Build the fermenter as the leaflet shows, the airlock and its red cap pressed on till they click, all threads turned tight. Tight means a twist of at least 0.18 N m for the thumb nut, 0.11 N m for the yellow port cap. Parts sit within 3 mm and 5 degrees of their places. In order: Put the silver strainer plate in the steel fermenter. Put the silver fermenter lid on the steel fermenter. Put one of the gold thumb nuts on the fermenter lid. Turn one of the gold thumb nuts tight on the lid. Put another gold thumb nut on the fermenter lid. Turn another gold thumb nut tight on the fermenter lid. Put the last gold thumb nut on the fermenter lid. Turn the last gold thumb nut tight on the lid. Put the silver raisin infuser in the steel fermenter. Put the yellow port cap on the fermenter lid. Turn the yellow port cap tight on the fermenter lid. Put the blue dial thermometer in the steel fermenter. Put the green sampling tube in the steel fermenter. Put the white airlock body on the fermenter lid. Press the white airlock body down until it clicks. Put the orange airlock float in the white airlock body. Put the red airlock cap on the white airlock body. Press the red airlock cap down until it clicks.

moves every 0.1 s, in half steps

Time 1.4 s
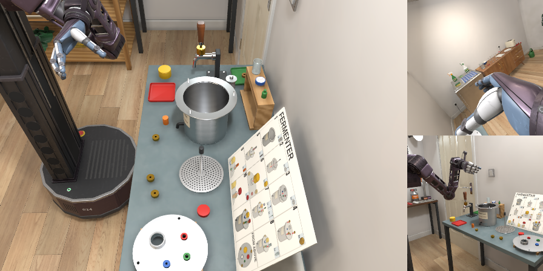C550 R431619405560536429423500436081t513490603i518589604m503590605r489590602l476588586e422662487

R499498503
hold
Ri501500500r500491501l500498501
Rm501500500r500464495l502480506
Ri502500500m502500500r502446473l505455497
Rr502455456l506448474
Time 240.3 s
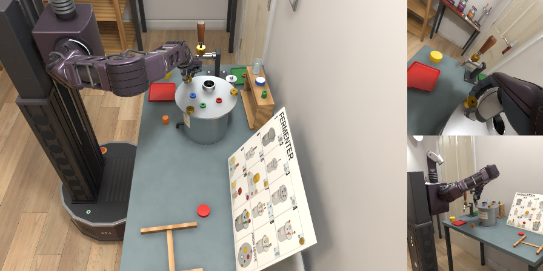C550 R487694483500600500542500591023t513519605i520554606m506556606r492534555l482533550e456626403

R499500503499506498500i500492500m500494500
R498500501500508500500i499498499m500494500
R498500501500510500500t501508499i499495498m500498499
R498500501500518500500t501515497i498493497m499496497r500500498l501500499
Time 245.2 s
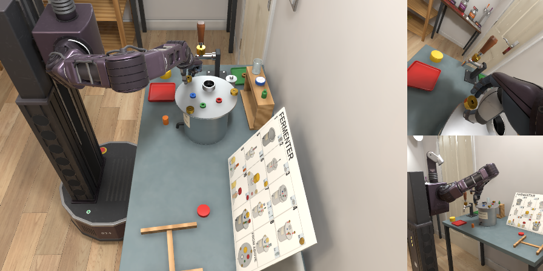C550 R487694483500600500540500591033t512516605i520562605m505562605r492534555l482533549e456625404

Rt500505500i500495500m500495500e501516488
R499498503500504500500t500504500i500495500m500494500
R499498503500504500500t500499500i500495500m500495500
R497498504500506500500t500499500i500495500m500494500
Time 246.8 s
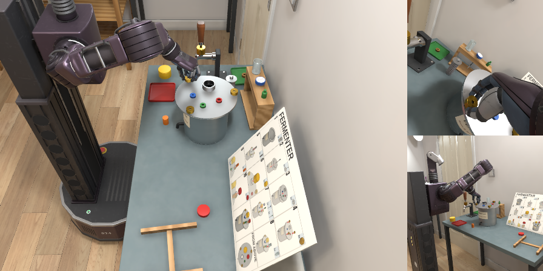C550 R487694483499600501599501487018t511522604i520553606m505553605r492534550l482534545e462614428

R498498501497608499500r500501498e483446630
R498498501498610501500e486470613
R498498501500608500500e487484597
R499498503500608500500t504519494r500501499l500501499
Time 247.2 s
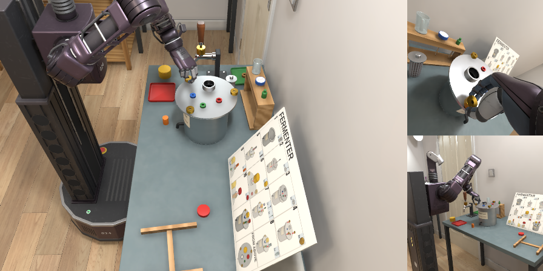C550 R487694482500600500565500424018t512522604i520553606m505553605r492534548l482534544e459606451

R499498503500606500500e507518556
R499500503501606502500e502514555
R499498503500576500500
R500498504500538500500r499501499e494500525
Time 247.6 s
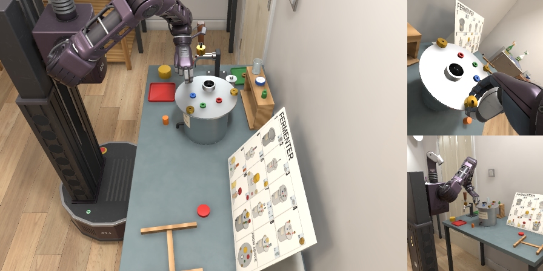C550 R486694482500600500506500400018t512522604i520553606m505553606r492535548l482535543e459609461

hold
hold
hold
R499498503500496500500t503512497i499494498m500494498
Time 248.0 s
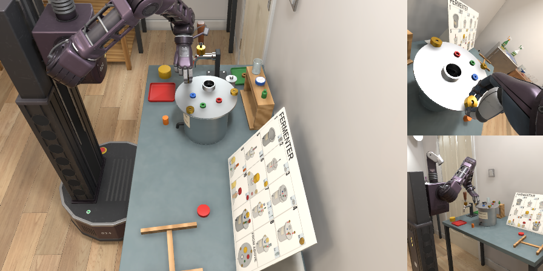C550 R486694482500600500502500400018t512522604i520553606m505553606r491536547l482535543e459609462

R499500503500486500500t500502500i500499500m500499500e504500489
R501500502501452502500t500498500i500502500m500502500e509502464
R501500502503416501500t499496500i500503500m500504500
R501500502502394499500t500493499i500509499m500509499r500499501l500500501
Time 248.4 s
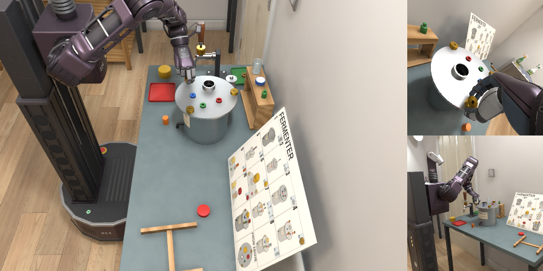C550 R487694482500600500540500408025t512519605i520556606m505556606r491536547l482535543e460608457

R499498503500388500500t500493499m500510499l500500502e480470454
R497498504500388500500t501497500i500506500m500507499r500498505l500499503
R497500504500388500500t501500500i500502500m500502500r500499504l501498505e505506404
R498500501500388500500l501499503e517534374
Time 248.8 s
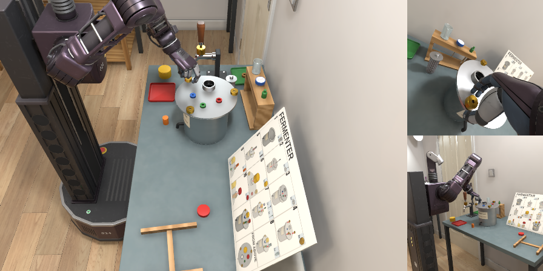C550 R486694483499600500592500462036t512515604i520563605m505564605r491534551l482534547e458605444

R502500499500390500500i500499500r500500502l500500502
R501500502502388499500l500500501e499548369
R497500504502388499500r500500502e493560372
R497500504500388500500e489572376
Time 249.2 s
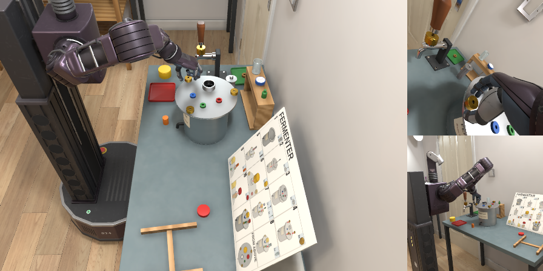C550 R486694483500600500593501536035t513515604i520563605m505563605r491534553l482534548e458614419

R500500500500392500500r500500502l500500501
R501500502500406500500e480522450
R502498504502418499500
R502498504502430499500r500500501l501500501e498522479
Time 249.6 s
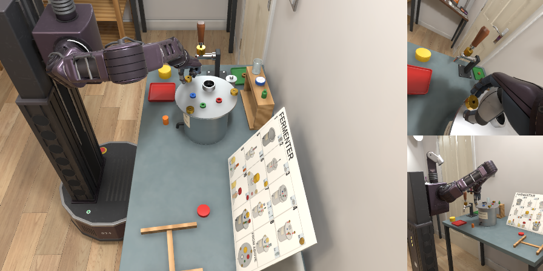C550 R486694483500600499554501584035t513515604i520563605m505563605r491534555l481534549e455620407

R502498504502452499500
R500500500500476500500
R498500501l500499500
hold
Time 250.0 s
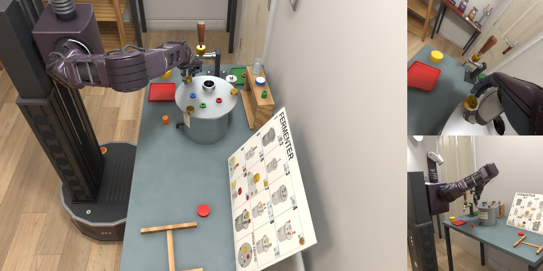C550 R487694483500600500540500591035t513515604i520563605m505563605r491534555l482533550e456624404

hold
Rt500504501i500495500m500495500e499508494
R498500501500502500500
Rt500504500i500494500m500495500e501512493
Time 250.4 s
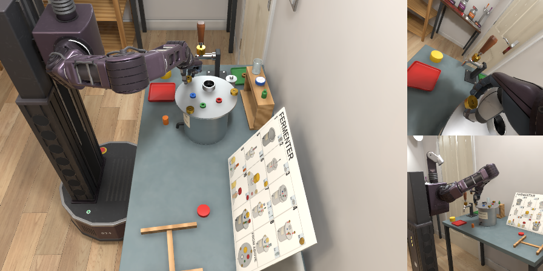C550 R487694483500600500541500591028t513518605i520558606m505559605r491534555l482533550e456625404

R499498503499504498500t500505500i500494500m500495500e502510495
R499498503499504498500t500506500i500494500m500495500e501510493
R499500503500506500500i500494500m500495500e499504494
R498500501500506500500t500500499i500499500m500495500e498496501
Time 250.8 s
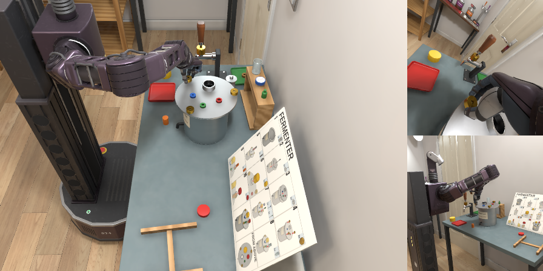C550 R487694483500600500544500590021t513521605i520554606m505555606r491534555l482533550e456627403

R498500501500510500500t500505499i499496499m500498499
R498500501500518500500t501513497i499493498m500496498r500500498l501500499
R498500501500530500500t502519495i498490497m500494497l501500498
R498500501498556501500t502515496i499492497r500500497e508512503
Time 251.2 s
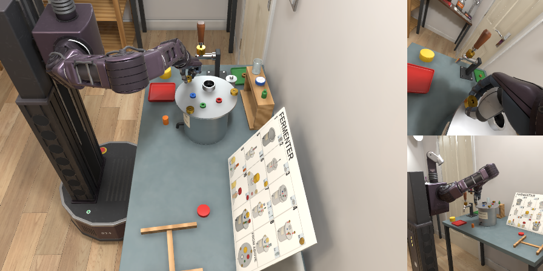C550 R487694483500600500557500582019t511523605i520554606m505554605r491534554l482533548e456625404

R499500503498582501500i498491497l501500498
R499500503500600500500t504514496i499490497m500493497r500500498l501500498
R499500503501606497500t504516495i498489497m500492497r500500498
R499500503499606498500t504518495i498488497r500500498l500500498e531458592
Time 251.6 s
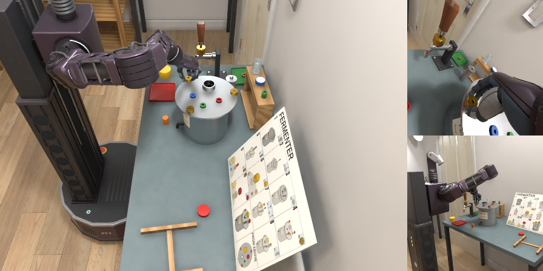C550 R487694483500600500596500530019t511522604i521554606m505554605r492534551l483533546e461626410

R499498503500606500500t504519494m500491496r500500498l500500498e513420623
R499498503498608501500m500492497r500500498e492398648
R498498501499608498500t505520494i498489496r500501498l500501498e488424639
R498498501499608498500e485450625
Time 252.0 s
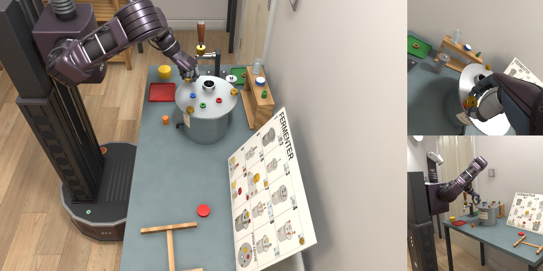C550 R487694482500600500592500460018t511522605i520553606m506554605r492534549l482533544e461611435

R498500501500608500500e483466615
R498498501498610501500t506520494r500501499l500501499e482478604
R499498503500608500500
R499498503500608500500e507516555
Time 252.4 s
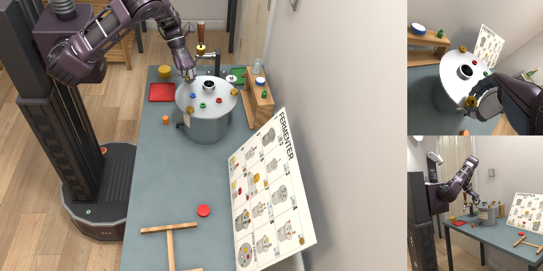C550 R487694482500600499549499413018t512522605i520553606m506553605r492535548l482534543e459607454

R499498503501602502500e500512551
R499498503501570502500t506520494r500501499
hold
R501498502502508499500e496498506
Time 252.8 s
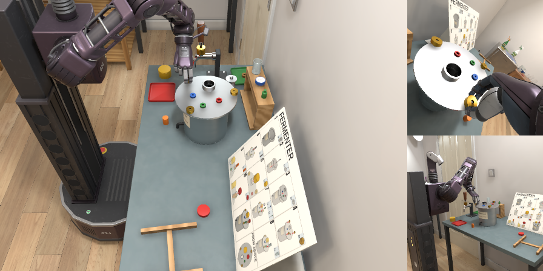C550 R486694482499600500502500400018t512522605i521554606m506553605r492536547l482535543e460609461

hold
hold
hold
R501498502500496500500t503511497i499493498m499495498
R501500502500486500500t500501500i500499500m500499500e502500490
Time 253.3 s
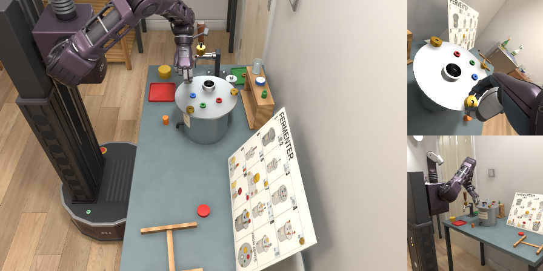C550 R486694482500600500502500400019t512522605i521554606m505553605r492536547l482535543e459609462

R501500502501450502500t500498500i500502500m500502500e510502466
R501500502501414502500t500496500i500504500m501504500
R501500502502392499500t500492499i500510499m500509499r500500501l500500501
R499500503502388499500i499508499m500509499l500499503e479470452
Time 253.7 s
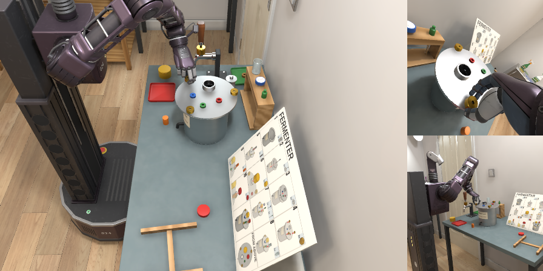C550 R487694482499600500540500408025t512519605i521557606m506556605r492536547l482535543e459607455

R497498504500388500500t500497500i499505500m500506500r500498505
R496498502500390500500t500501500m500502500r500499503l501499505e503506405
R499500503500388500500i500499500r500497504l500500503e518534373
R501500502502388499500m500499500r500498503
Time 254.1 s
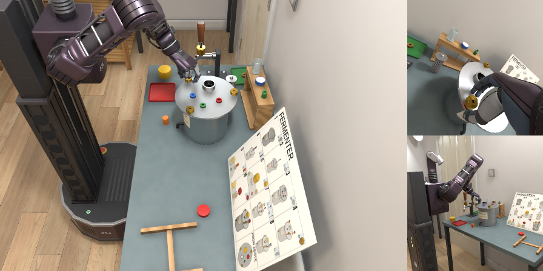C550 R486694483499600500596500471035t512515604i520563606m506564605r492534551l482533548e459607438

R501500502500390500500r500499503l500500501e500546371
R497498504500388500500l500500501e492558370
R499500503500388500500r500501502l501499502e487570377
R500500500500390500500e480554405
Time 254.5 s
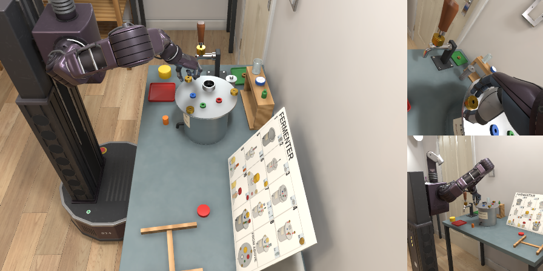C550 R486694483500600499590501544034t512516604i520562605m506563605r492533554l482533549e458618414

R500500500500404500500
R501498502502418499500
R502498504502430499500e498518481
R502498504502452499500
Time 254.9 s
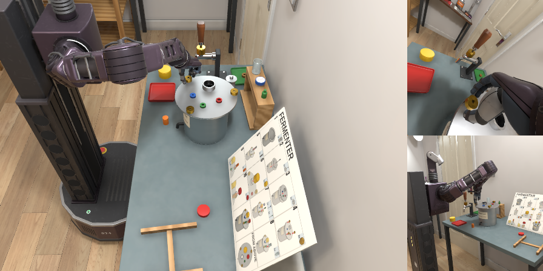C550 R486694483500600499554501584034t512516604i520562605m506563605r492533555l482533550e455621406

R501500502502476499500e505532482
hold
hold
hold
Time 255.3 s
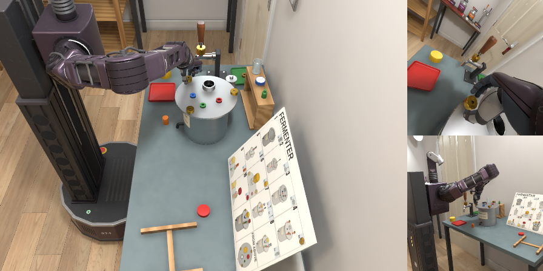C550 R487694483501600500541499591034t512516604i520562605m506563605r492533555l482533550e456625404

hold
hold
Rt500504500i500495500m500495500e501506497
R497498504498502501500e504514494
Rt500504500i500495500e504514494
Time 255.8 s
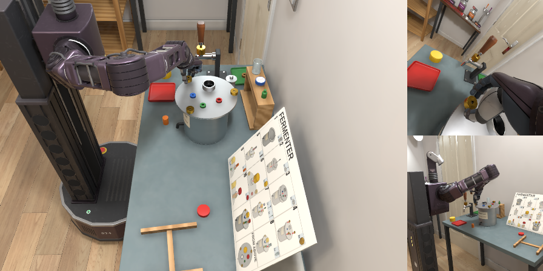C550 R487694483500600500541500591027t512519604i520558605m505559605r492533555l482533550e456626403

R499500503500504500500t500504500i500495500m500495500
R499500503500504500500t500504500i500495500
R498500501500504500500t500499500i500495500m500495500
R499498503500506500500m500495500
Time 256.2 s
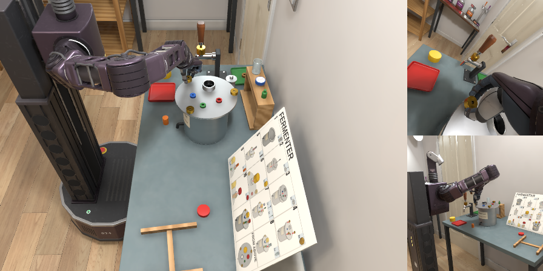C550 R487694483500600500544500590022t512519605i520554606m506555605r492533555l482533550e456627403

R499500503500510500500t501505499i499498499m500498499
R498500501500518500500t501513497i499496498m500497498r500501498l500500498
R496500500500530500500t502520495i499493498m499494497r500500497e500500500
R496500502498554501500t502519495i499492498m499493497e508514503
